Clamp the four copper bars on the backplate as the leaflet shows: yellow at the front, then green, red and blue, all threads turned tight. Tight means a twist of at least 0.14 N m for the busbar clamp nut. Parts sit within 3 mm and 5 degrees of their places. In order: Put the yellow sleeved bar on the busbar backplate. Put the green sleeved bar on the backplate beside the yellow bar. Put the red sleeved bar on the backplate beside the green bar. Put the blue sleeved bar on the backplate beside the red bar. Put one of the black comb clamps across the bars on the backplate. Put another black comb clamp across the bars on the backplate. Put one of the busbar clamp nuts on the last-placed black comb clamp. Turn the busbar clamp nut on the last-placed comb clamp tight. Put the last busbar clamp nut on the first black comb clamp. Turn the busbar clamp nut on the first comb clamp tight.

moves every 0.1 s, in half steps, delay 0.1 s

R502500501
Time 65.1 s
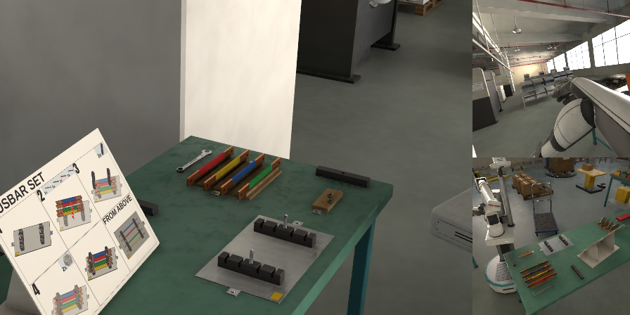C524 R622605792502555584588460525136t521485675i530648677m506649678r482650673l460647646e686580681

B499503500
B497510500
B493520500
B490530500
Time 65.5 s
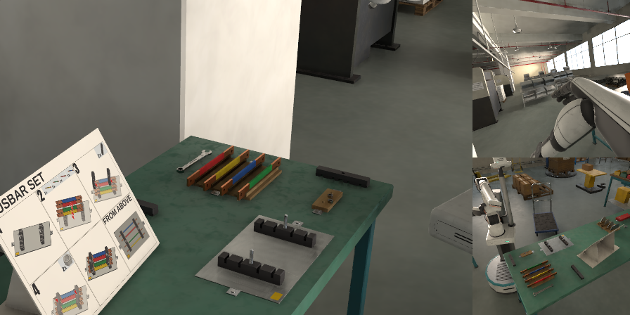C524 R620606789501555583588460525136t521485675i530648677m506649678r482650673l460647646e684580677

B487538500
B484545500
B482552500
B481557500
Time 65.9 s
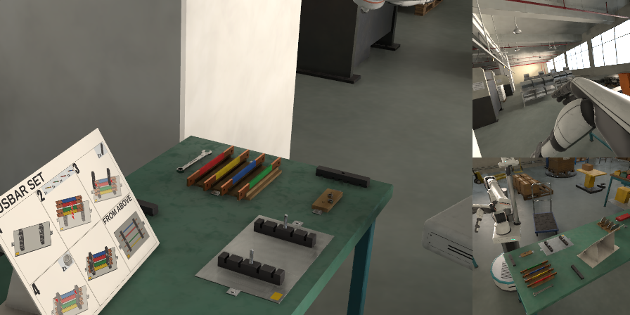C524 R612605773501555583588460525136t521485675i530648677m506649678r482650673l460647646e677580664

B480560500
R501498498 B478562500
B478563500
B479561500
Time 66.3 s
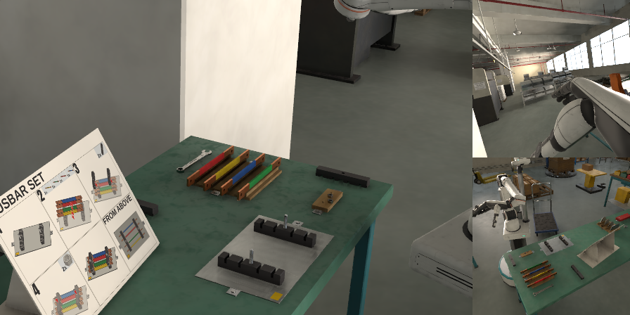C524 R597605744502555584588459525136t521485675i530648677m506649678r482650673l460647646e661580633

B481558500
B482554501
B484547501
B486540500
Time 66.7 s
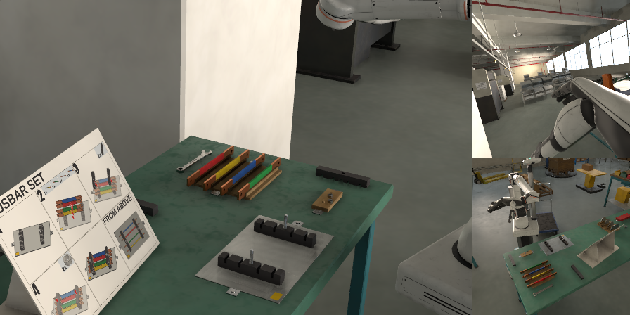C524 R585605721502555584588459525136t521484675i530648677m506649678r482650673l460647646e649580611

B489532500
B492522500
B496513500
hold
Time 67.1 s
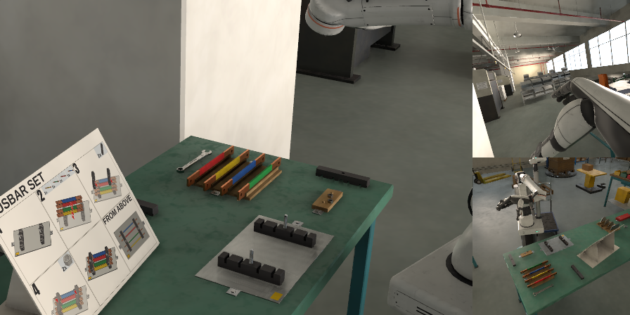C524 R580605711502555584588459525136t521484675i530648677m506649678r482650673l460647646e644580601

hold
hold
hold
hold
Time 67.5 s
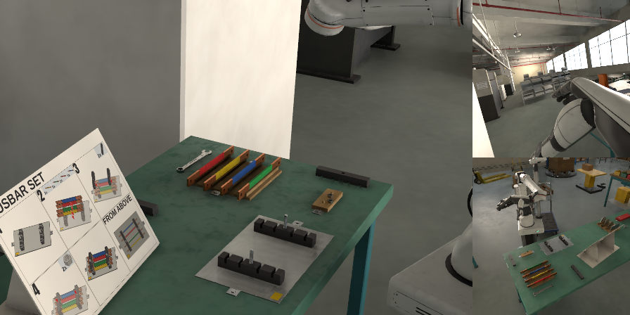C524 R580605712501555584588459525136t521484675i530648677m506649678r482650673l460647646e644580601

R502506501e500508500
R502520501e500522500
R502536501e500536500
R503548499e500542500
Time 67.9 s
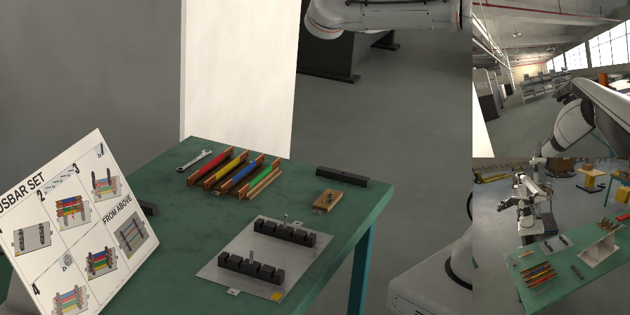C524 R580610712501555583588459525136t521484675i530648677m506649678r482650673l460647646e644584601

R503550499e500542500
R502546501e500540500
R502540501e500540500
R503538499e500540500
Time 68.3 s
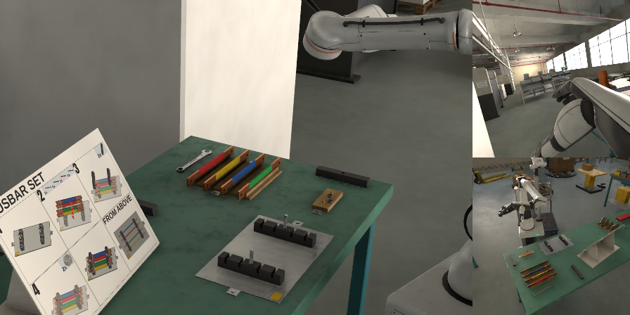C524 R580621712501555584588459525136t521484675i530648677m506649678r482650673l460647646e644593601

R503530499e500540500
R502516501e500532500
hold
hold
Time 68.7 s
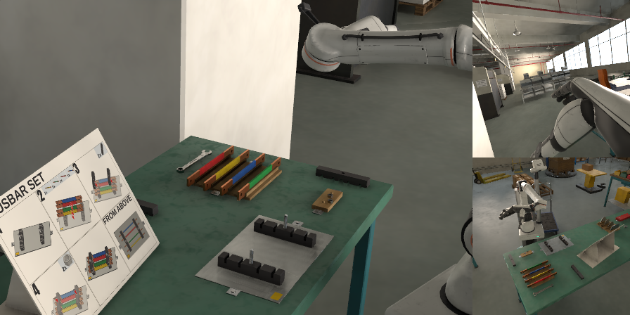C524 R580625712501555584588459525136t521484675i530648677m506649678r482650673l460647646e644599601

hold
hold
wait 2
Ri501500500m501500500r500485502l500497502
Ri503500500m502500500r501441491l502469509
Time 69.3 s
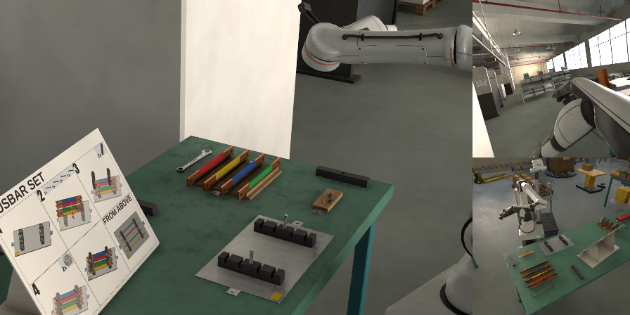C524 R580625712501555584588459525136t521484675i530648677m506649678r482649673l460647646e644599601

Ri503500500m503500500r502416458l509424494
Rr503430424l510414454
Rr502468435l506445436
Ri501500500l501486452
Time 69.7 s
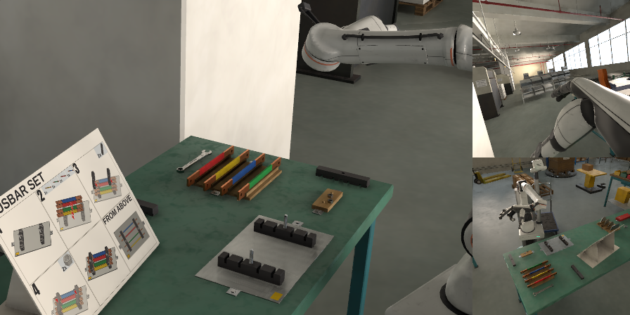C524 R580625712501555584588460525136t521484675i533648677m509649678r485557613l469558622e644599601

Rr501500492l501501482
Ri500498501r501501497l501502491
R495506502497494501500t500506501i500491501m500494500
R484518505493484501500t500511502i500486501m500488500
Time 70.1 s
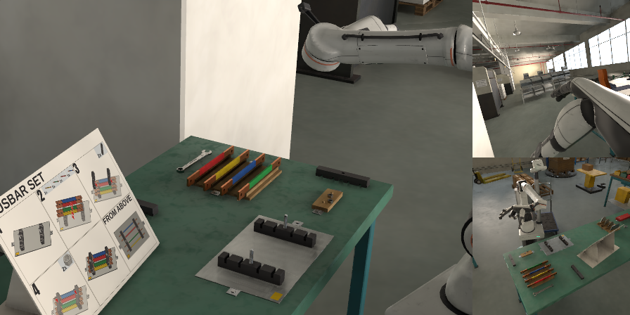C524 R580625712501555583588460526136t521484675i534647677m509649678r486557595l470555587e644599601

R471532508487470500500t500512501i500488500m500488500
R456542511481458497500t500513500i500490499m500488500
R447552516478448495500t500510500i500489500m500488500
R439558518476442494500t500511500i500488500m500488500
